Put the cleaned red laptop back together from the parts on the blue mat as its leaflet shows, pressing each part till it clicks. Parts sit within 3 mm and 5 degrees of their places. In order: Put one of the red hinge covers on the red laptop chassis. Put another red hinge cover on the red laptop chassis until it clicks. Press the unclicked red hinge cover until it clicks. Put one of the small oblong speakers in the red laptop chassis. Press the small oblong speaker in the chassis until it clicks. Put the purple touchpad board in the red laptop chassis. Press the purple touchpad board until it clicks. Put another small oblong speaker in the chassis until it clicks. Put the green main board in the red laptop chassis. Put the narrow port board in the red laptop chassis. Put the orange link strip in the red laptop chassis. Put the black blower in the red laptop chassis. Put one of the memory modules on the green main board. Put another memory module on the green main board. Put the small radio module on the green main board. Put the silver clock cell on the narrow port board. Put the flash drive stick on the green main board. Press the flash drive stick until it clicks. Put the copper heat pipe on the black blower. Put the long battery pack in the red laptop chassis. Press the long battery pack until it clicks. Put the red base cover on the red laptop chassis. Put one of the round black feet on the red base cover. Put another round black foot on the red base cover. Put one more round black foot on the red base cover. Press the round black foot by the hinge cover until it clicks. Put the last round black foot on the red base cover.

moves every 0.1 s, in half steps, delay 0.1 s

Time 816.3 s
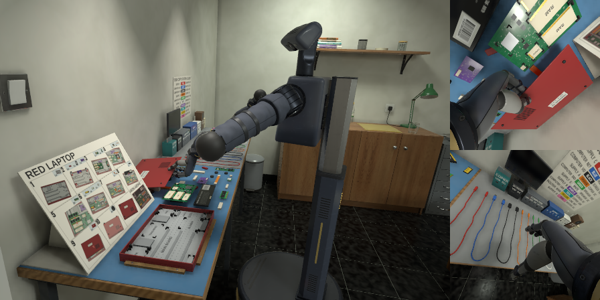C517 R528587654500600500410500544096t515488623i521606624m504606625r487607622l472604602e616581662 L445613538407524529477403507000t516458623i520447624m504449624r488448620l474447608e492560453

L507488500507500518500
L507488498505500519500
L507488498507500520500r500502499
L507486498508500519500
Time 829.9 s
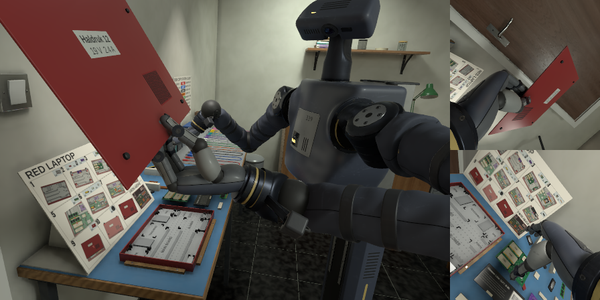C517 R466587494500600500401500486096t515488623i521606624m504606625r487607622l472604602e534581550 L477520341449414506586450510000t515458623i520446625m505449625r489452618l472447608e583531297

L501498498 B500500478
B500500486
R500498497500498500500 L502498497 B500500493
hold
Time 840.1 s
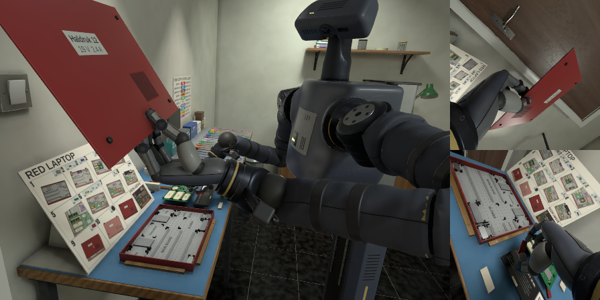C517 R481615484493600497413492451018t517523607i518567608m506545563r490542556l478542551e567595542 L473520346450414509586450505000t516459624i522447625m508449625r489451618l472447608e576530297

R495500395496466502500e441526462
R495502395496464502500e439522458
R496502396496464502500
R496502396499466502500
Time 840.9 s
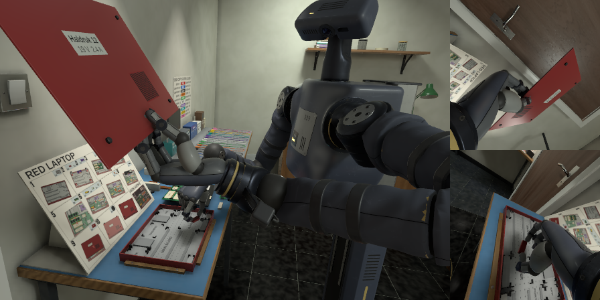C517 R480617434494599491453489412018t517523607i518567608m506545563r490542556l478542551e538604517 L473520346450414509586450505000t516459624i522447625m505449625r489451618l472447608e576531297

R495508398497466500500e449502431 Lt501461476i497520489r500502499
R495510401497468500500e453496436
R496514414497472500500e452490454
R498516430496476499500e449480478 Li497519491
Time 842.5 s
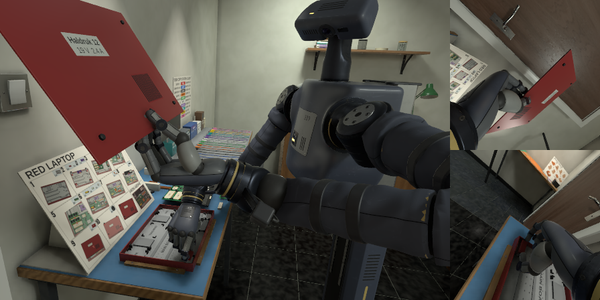C517 R480624406495599488483487402017t516524607i518568609m506545563r490542556l478542551e521600503 L473520346450414509586450505000t515459624i520447625m502450625r488452617l472447608e576531297

R500500500502500507500
R500500500502500507500
R500500500502502507500 Li499523488m503512493r500501500
R500502500502502507500
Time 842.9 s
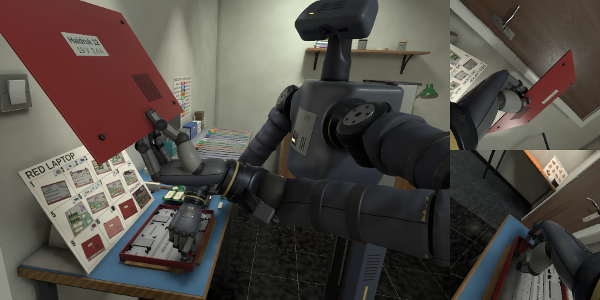C517 R480624406489599490483488402017t516524607i518568609m506545563r490542556l478542551e521600503 L473520346450414509586450505000t515459624i520447625m503449625r488452617l472447608e576531297

R500500500502502507500
R500500500504502505500 Li498521489m498514492
R500500500504502505500
R498500499502502507500
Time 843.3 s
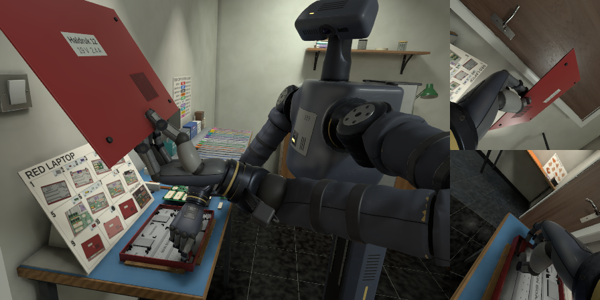C517 R479624406484598492482489402017t516524607i518568609m506545563r490542556l478542551e522601502 L473520346450414509586450505000t515459624i522447625m505449625r488451618l472447608e576531297

R500500500502502507500 Li498520490
R500500500502500507500
R500502500502500507500
R500502500502502507500 Li499522488m501513493
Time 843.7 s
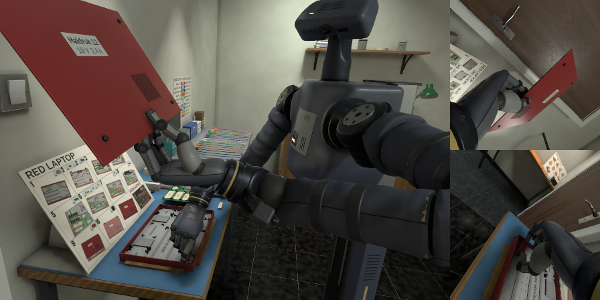C517 R479624406480598494482490402017t516524607i518568609m506545563r490542556l478542551e522601502 L473520346450414509586450505000t515459624i520447625m504449625r488451618l472447608e576531297

R500500500502502507500
R500500500502502507500
R500504500 Lt501461476i498520490m499514492r501503499
R500506500502500501500
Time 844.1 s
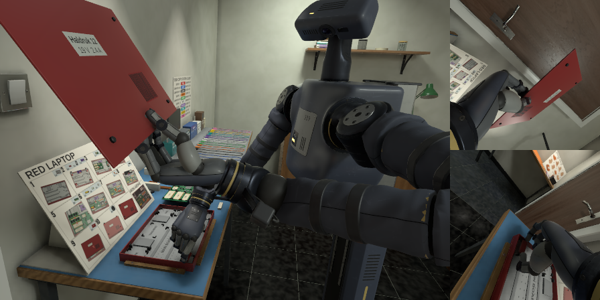C517 R479624406475597495481490402017t516524607i518568609m506545563r490542556l478542551e523601502 L473520346450414509586450505000t515459624i521448625m507449625r488451618l472447608e576531297

R500506500
hold
R500500500 Lm503512493
hold
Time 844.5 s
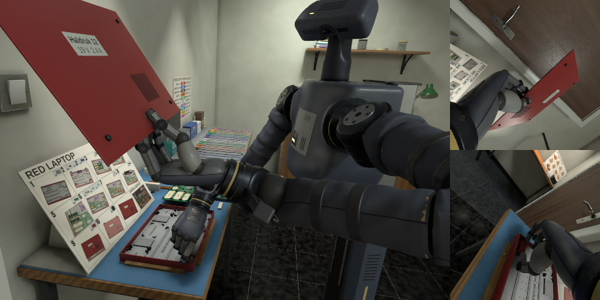C517 R479625406475597496481491402017t516524607i518568609m506545563r490542556l478542551e524601502 L473520346450414509586450505000t515459624i522447625m502450625r489451618l472447608e576531297

hold
Rt499502499i500496499
Rt500501500i500499500
Rt500498500i500502500
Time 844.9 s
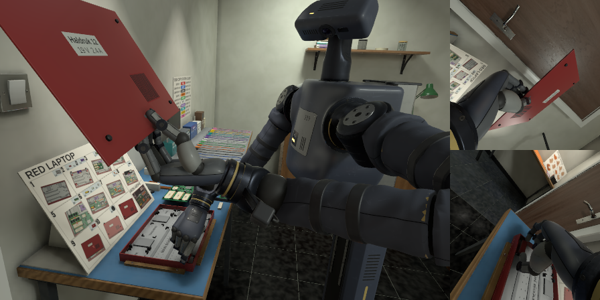C517 R479625406475597496481491402017t516524607i517568609m506545563r490542556l478542551e524601502 L473520346450414509586450505000t515459624i522447625m502449625r489451618l472447608e576531297

Rt500497500i500503500
Rt500496500i500504500
Rt500498500
Ri500503500
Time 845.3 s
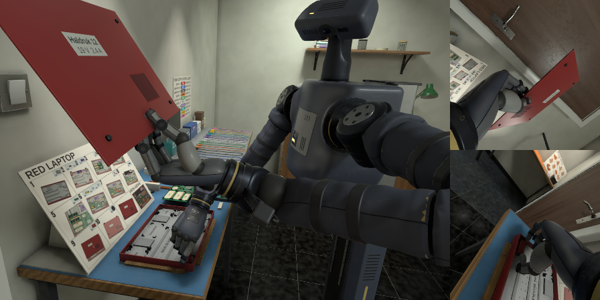C517 R479625406475597496481491402022t516521607i517571608m506545563r490542556l478542551e524601502 L473520346450414509586450505000t515459624i522447625m502449625r489451618l472447608e576531297

hold
R500496500
R500490500
R500488500i499501500m500499503r500499502l500499501
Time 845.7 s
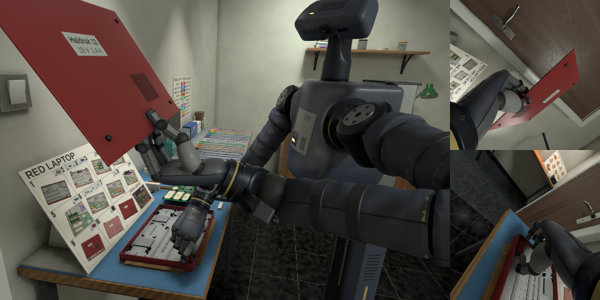C517 R479624406475597496481491402023t516520607i517573608m506545563r490542556l478542551e523601502 L473520346450414509586450505000t515459624i522447625m502449625r489451618l472447608e576531297

Rt500501500i499500500m500500506r500499504l500499503
Rm500500506l500499503
R500498500i500499499m500500506r500499506l501498506 Lm503513492r500503498
Rm500499505r500499505
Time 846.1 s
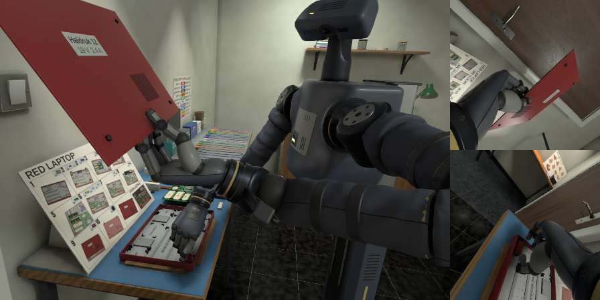C517 R479624406475597496481491402022t516521607i517573608m506544569r490541560l478541554e523601502 L473520346450414509586450505000t515459624i522447625m502449625r489451618l472447608e576531297

R500500500498500499500t501505500i501495500m500499505r500499505l501499505
R500500500496500495500l500500502
R501500498496498489500i501495500
R502500497494498485500i500495500
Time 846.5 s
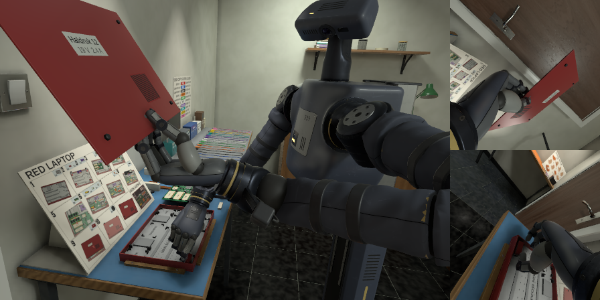C517 R479623405479598494481490402015t517526607i518568608m506543574r490540566l479539559e522601502 L473520346450414509586450505000t515459624i522447625m502450625r488452618l472447608e576531297

R502500497494498485500t500501500i500495500
R501500498493498487500t500502499i500495500
R501500498493498487500t500503500i500495500
R502500497495498486500t501504500i501495500
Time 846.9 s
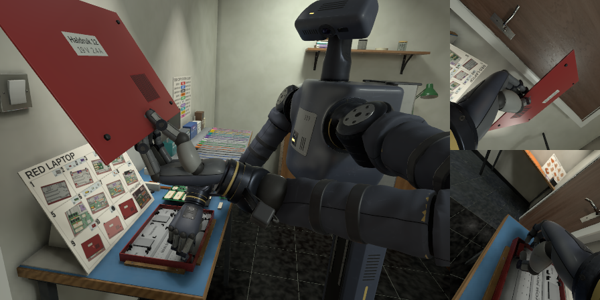C517 R480624405489599490481487403010t517528606i518563608m506543574r490540566l479539559e522601501 L473520346450414509586450505000t515459624i522447625m502450625r488452618l472447608e576531297

R502498497496500489500t501504500i501495500
R501500498496500492500t500504500i501495500
R500506500496498495500t500503500i501495500
R500512500t499503500i500495500
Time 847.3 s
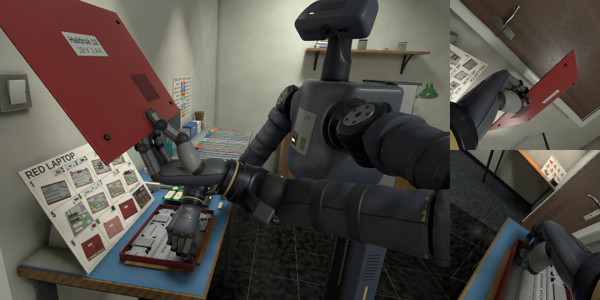C517 R480624404497599486481486403001t518533607i519556608m506543575r490540566l479539559e521600501 L473520346450414509586450505000t515459624i522447625m502450625r488452618l472447608e576531297

R502516501t500504500i500495500
R502514501t500504500
R500514500t500503500
R498518499501500498500t500502501 L498500499
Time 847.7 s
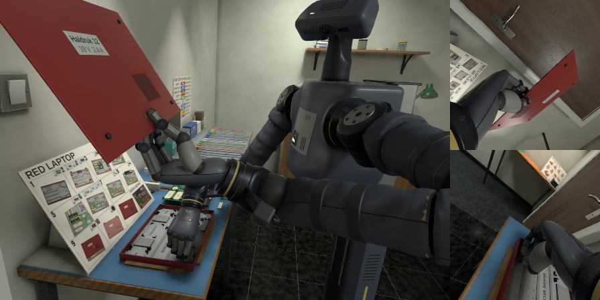C517 R480626404497599486481485403000t518538605i519551608m506543574r490540566l479539559e522601501 L473520347450414509587450505000t515459624i522447625m502450625r488452618l472447608e576531297

R498520499t499502501 Li498521489m503514492r500502499
R498522499
Rt499501502
Li499522488
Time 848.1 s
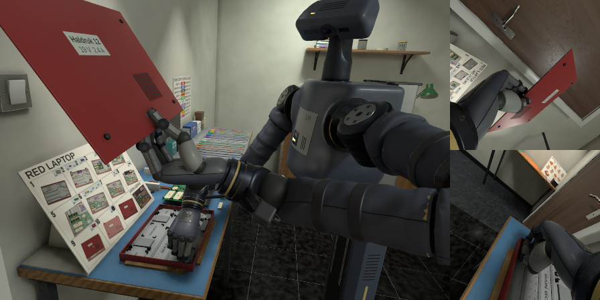C517 R481626404497599486481485403000t518540604i519551608m506543574r490540566l479539559e522601501 L473519347450414509587450505000t515459624i520447625m503450625r488452618l472447608e576531297

R496520502t500501503
hold
hold
R497526500
R497532500t501505498i502492495m500500498r500500499l500500499
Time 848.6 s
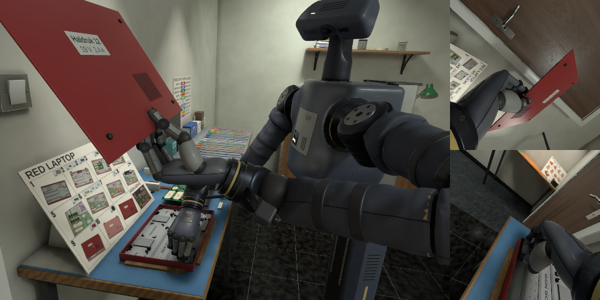C517 R481626404497599486481485403000t518540604i519552608m506543574r490540566l479539559e522601501 L473519347450414509587450505000t515459624i521447625m503450625r488452618l472447608e576531297

Rt502514492i504484488m500500497r500500497l501500497
Rt503521486i505478482m500500497
Rt503521487m500500497r500500497l501501497
Ri505479484m500500497r500500497l501500498
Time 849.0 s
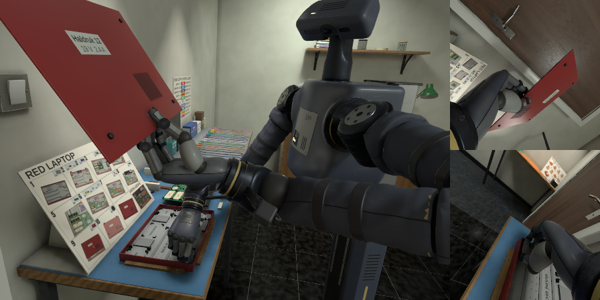C517 R481627404496599485481485403000t518541603i520550605m507543571r490540563l479539556e522601501 L473519347450414509587450506000t515459624i521447625m503450625r488452618l472447608e576531297

R496528502m500500497l500500498
R496514502m500500497r500500497l500500498
R496500502m500500497l500500498
R496482502m500500497r500501497l500501498
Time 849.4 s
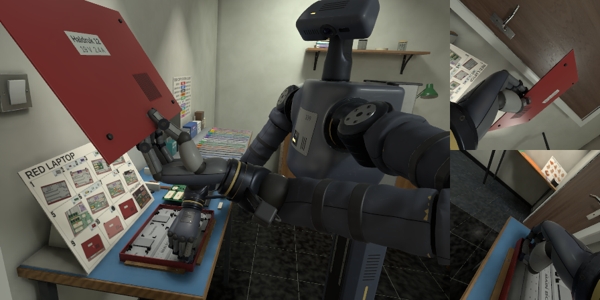C517 R481626404497599486481486403000t518541604i520550607m507544567r490540559l479540554e522601501 L473520346450414509586450505000t515459624i521447625m503450625r488452618l472447608e577531297

R498466503t503523484i505479482m500500497l500501498
R502466501t503519487i504482486m500500497r500501497l500501498
R502478501t502515490i503486489m500500497l500501498
R500488500t502510493i503490492m500500497r500501497l500501498
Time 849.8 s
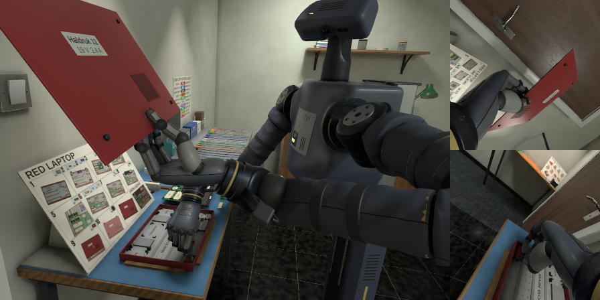C517 R480621404497599486481486403000t518541605i520550607m507544564r490541557l478541551e520600501 L473520346450414509586450505000t515459624i521447625m503450625r488452618l472447608e576531297

Rt501505496i502495496m500501497l500501498
Rt500500499i501500499m500501497r500501498l500501498
Rt499498500i499502500m500502499r499502500l500501500
Rm500500503r499501502l501500502
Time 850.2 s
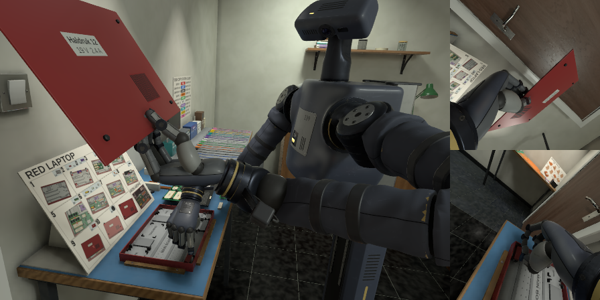C517 R480620404497599486481486403000t518540604i522551607m507545560r490542554l478542549e519599501 L473520346450414509586450505000t515459624i521447625m503450625r488452618l472447608e576531297

Rm500499505r500500504l501499504
Rt500501499i500498498m500499505r500499502l501499502
Rt510508500i499505503m500498507r500499502l500499501
Rt530520498i498540515m498506536r500495515l501497507
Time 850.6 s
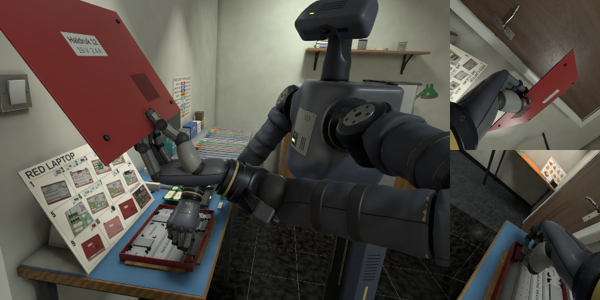C517 R480620404497599486481486403000t519540604i520553607m507543566r490542558l478541552e519599501 L473520346450414509586450505000t515459624i521447625m503450625r488452618l472447608e576531297

R501500498t540533490i501572506m497546559r498514550l499500530
Rt534542479i505575488m497601536r493564559l491531550
R500500500t513544471i509551476m497599503r492607521l482577531
Rt496533477m502560480l482579502
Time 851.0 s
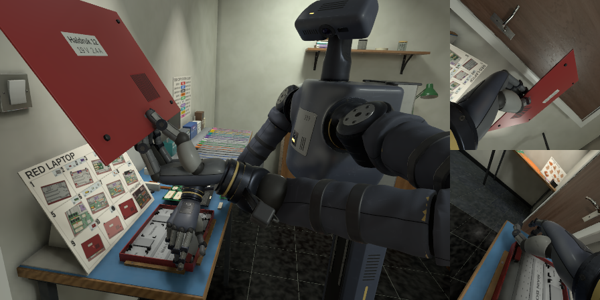C517 R480620404497599486481486403034t564584587i523635606m503632619r484601621l471572605e519599501 L473520346450414509586450505000t515459624i521447625m503450625r488452618l472447608e576531297

Rt492518485i503505496m502517488r499534485l491542489
Rt496504497i498492508m501499500r501503497l499509494 Lt500461476r501501500
Rt498488508i492462525m499457518r501479512l501494505
Rt492472514i491431527m500411503r504431510l505462512
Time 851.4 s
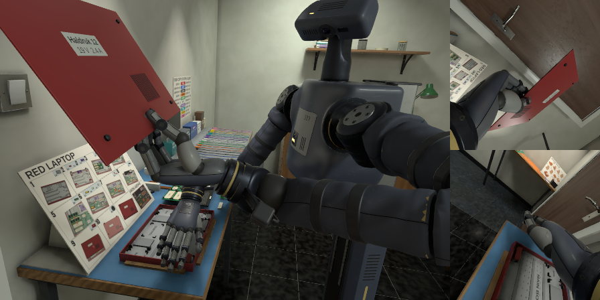C517 R480620404497599486481486403019t556599577i523629611m504637616r483633608l462614594e519599501 L473520346450414509586450505000t515459624i521447625m503450625r488451618l472447608e576531297

Rt479460510i494426515m502407466r507408476l513430492
Rt470457498i499444501m503443454r506430451l514435467
Rt476469495i501471496r504472458l504464458
Rt486483495l504492474
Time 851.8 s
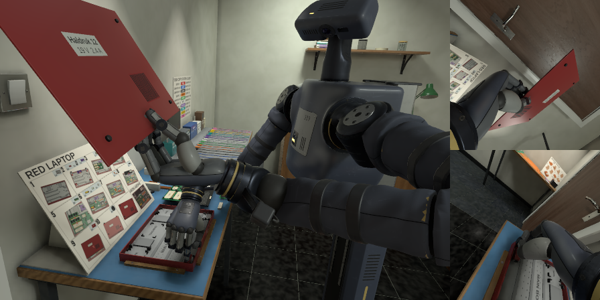C517 R480620404497599486481486403000t532556585i517555627m506545583r490541578l473540578e519599501 L473520346450414509586450505000t515459624i521447625m503450625r488451618l472447608e576531297

Rt495495498m500499494r500499493l503500491
R499498502t498497498m500500495r500500495l502500496
R495494506506500499500i500498500m500500496
R490490510511502498500t498499499i500499500l501500499 Li498521489r500503499
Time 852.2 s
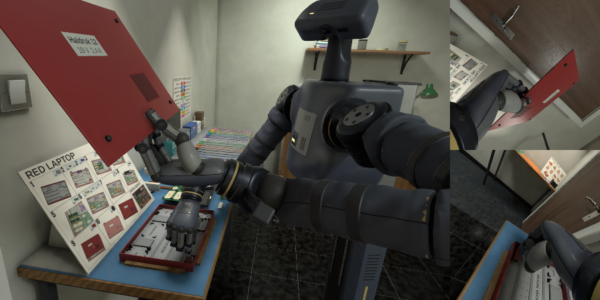C517 R480620404497599487481487403000t523545581i517548625m506544575r490540567l477539560e519599501 L473520346450414509586450505000t515459624i521447625m503450625r488451618l472447608e576531297

R486494509515500497500
R486500509515500497500
R490506507512500497500
R494510505507500498500
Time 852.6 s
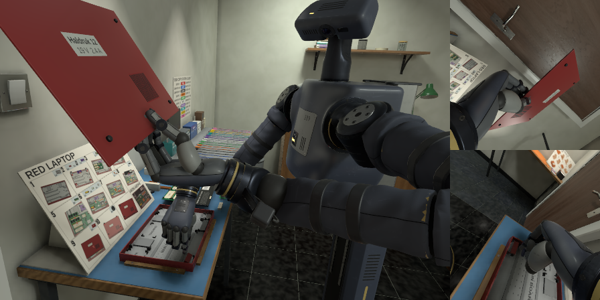C517 R477619407499600498480498402000t521544580i517548624m506544574r490540567l478539560e515596499 L473520346450414509586450505000t515459624i521447625m503450625r488451619l472447608e576531297

R498506503503500500500
hold
hold
R500500500
R500504500
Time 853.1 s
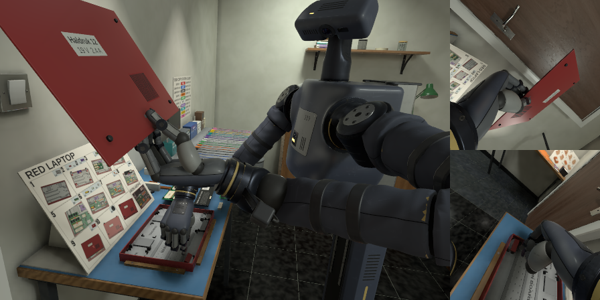C517 R476620407500600500480500402000t521544580i517548624m506544574r490540567l478539560e514596498 L473520346450414509586450505000t515459624i522447625m503450625r488451619l472447608e576531297

R500508500
R500510500
R500510500
R503506500
